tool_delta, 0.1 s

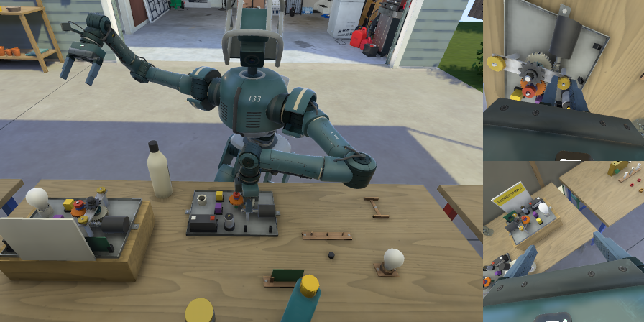R -554 335 878, -29 69 -67, -91 0 41, 110. L 35 663 612, 0 100 -1, 10 -1 -100, 22. Base. Camera 743, 1 61 79, 100 -2 0

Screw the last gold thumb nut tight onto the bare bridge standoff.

R500500500 L499499500500500499515 B500500500
